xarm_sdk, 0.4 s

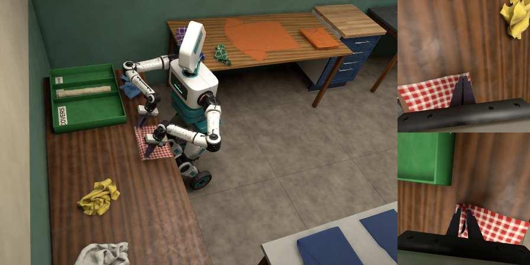R 420 -7 34, 36 -10 -93, -90 24 -37, 18. L 483 228 36, 36 -10 -93, 90 -24 37, 2. Base. Camera 1013 1286 1606, -44 -51 -74, -84 54 12
right.set_servo_cartesian([420.1, -6.9, 34.2, -158.3, -0.2, -105.1])
right.set_gripper_position(118)
left.set_servo_cartesian([482.9, 228.3, 36.3, 158.2, 0.1, 75.2])
left.set_gripper_position(11)
base.move(0.0, 0.0, 0.0)

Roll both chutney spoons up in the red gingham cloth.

right.set_servo_cartesian([410.0, -4.0, 32.6, -160.9, -0.2, -105.1])
right.set_gripper_position(147)
left.set_servo_cartesian([473.2, 230.3, 34.8, 160.6, -0.1, 75.2])
left.set_gripper_position(144)
